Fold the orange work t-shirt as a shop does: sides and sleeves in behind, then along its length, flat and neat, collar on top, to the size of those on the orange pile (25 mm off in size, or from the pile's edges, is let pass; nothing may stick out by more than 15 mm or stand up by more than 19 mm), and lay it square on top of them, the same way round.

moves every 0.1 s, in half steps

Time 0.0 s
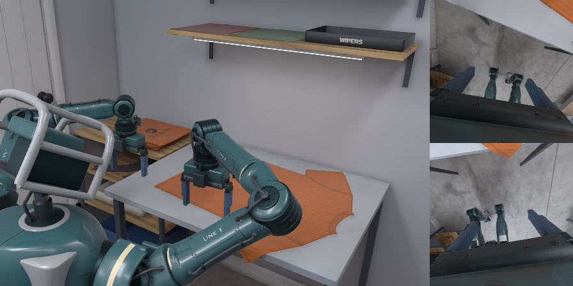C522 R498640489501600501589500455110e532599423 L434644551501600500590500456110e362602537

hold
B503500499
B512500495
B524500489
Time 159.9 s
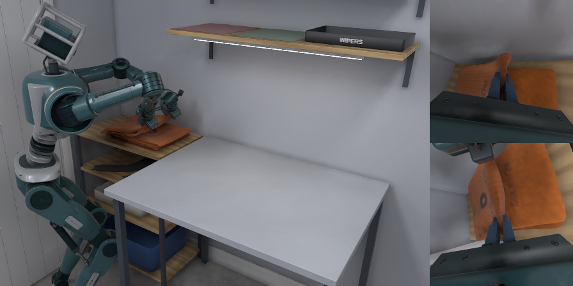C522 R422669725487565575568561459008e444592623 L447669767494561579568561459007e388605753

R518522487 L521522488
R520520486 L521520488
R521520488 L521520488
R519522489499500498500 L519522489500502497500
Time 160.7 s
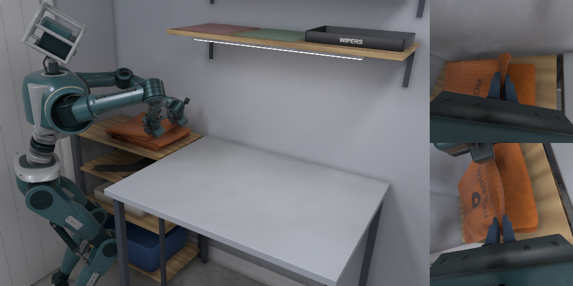C522 R431678720489566574569559458008e446597619 L456678762495562578569559458007e393616743

R510512494 L512510493
R505506496 L506506495
hold
hold
hold
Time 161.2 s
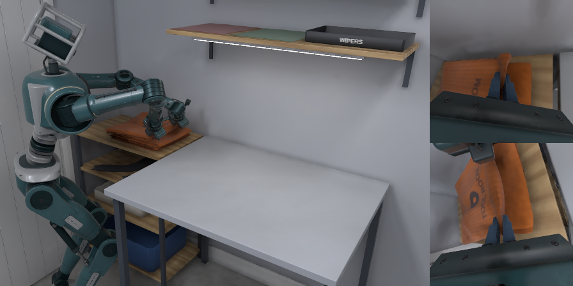C522 R432679719489566574569559458008e446597619 L457679761495562578569559458007e394617740

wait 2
R503502497 L503502500
R506504495 L506504498
R510506494 L510506494
R512508493 L512508493
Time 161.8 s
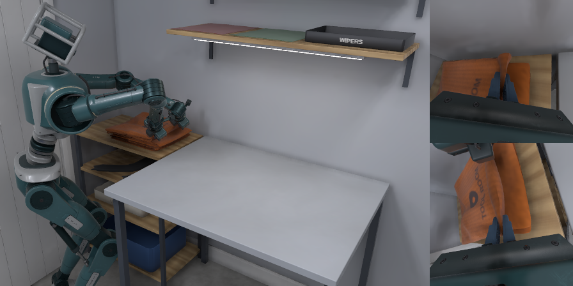C522 R433680718489566574569559458008e446597619 L458679761495562578569559458007e394619739

R514510491 L514510491
R515510493 L514510491
R512508493 L512508493499500498500
R509506495 L509508495
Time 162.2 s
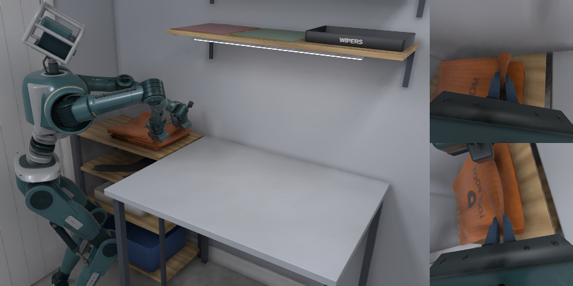C522 R435681717488566574569559459008e446597618 L461681759495562579569559458008e395622734

hold
hold
hold
hold
R502500499497500500510 L502500499497500500510
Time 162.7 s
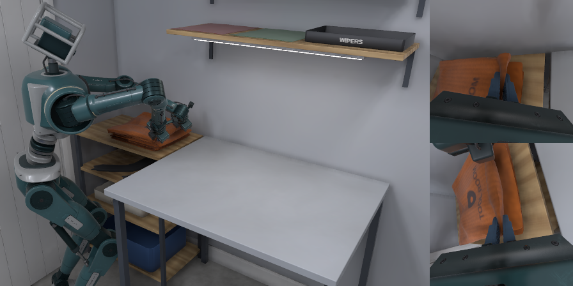C522 R436681717488566575569559459008e446597618 L461681759495562579569559458008e395623733

R500496500496500498522 L500498500497500500522
R494490505 L494490505
R488488507 L490486506
R492490506 L493490504
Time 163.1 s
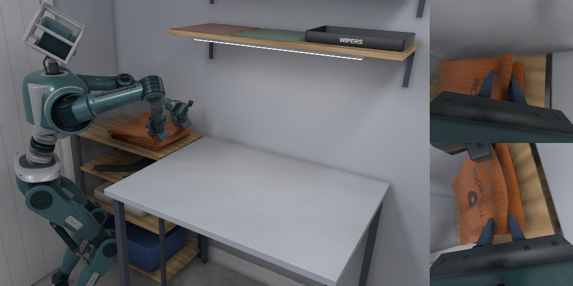C522 R435680717489567573570558457030e445595620 L460680759495562578569558458030e395620736

R498496501 L498498501
R509500495 L509500495499500498500
R519500489497500497500 L519502489497500497500
R522500486496502495500 L522502486498500494500
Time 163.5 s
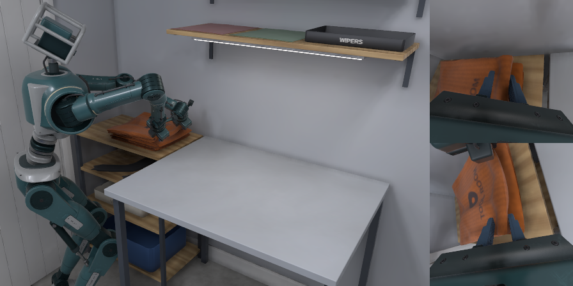C522 R437679716490568573570557457030e445592620 L462679758496563577570557457030e395621734

R522502486496500493500 L522502486496500493500
R522504486494500490500 L524502485495500491500
R522502486493500488500 L524502485493500488500
R521502485493500488500 L522502486493500488500
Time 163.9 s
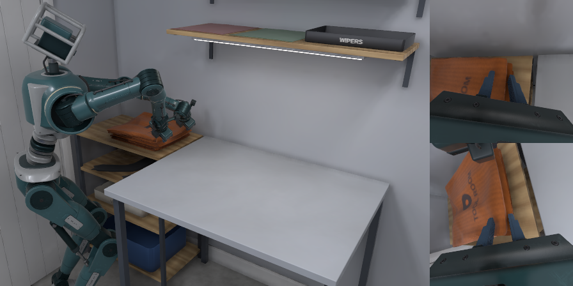C522 R442680713495571570574550455030e443589621 L467680755500566575574551455030e396623729

R520500486494500490500 L521500488493500488500
R516498492494500490500 L517498489494500490500
R510496494495500491500 L510494494495500491500
R503496497496500495500 L506496498
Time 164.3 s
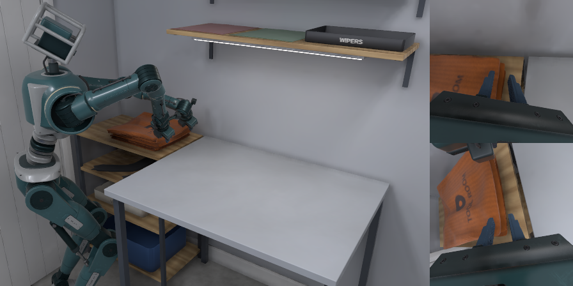C522 R445679711500574567577542453030e442585622 L470679753505570572577543453030e396623728

R502498499
hold
hold
R497488497499500496512 L497492497499500496513
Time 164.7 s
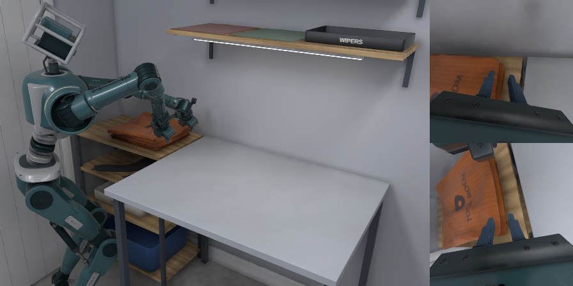C522 R445679711501575566577542452030e441584622 L471679753505570571578542453030e396623728

R494474492498500494525 L495480491496500493526
R490458485496498493500 L489460483495500491500
R486452478496498493522e475452479 L484450477494500492522
R486456478498496494500e483468464 L482452476489500493500
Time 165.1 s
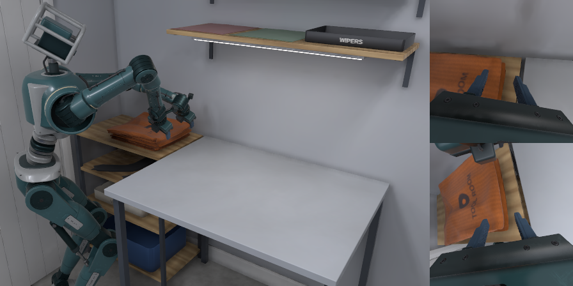C522 R443671708504576565580536452060e437576619 L468672750510572569580536451060e395614737

R489466478499494498511e492486460 L484462477486498496511
R488472479501492502500 L478464480482498500500
R486476478501488504505 L469460479474498503505
R485478473501486504500e527572404 L461456478473498502500
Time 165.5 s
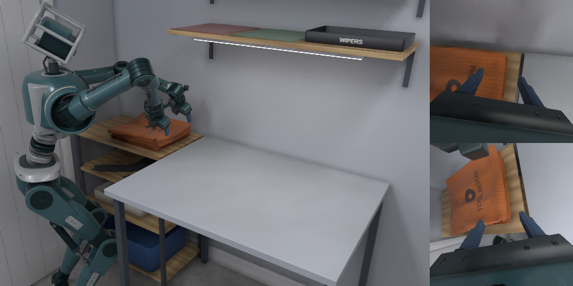C522 R440665703500576565582537456076e439579606 L463663745510581558581528448076e391606745

R487478469501488504504e514564418 L457456476476498502504
R488478471503490503500e505552431 L454456479478498502500
R488480471503490503504e500546440 L454458479478498502504
R490482472503490503500e496542449 L455458480480498501500
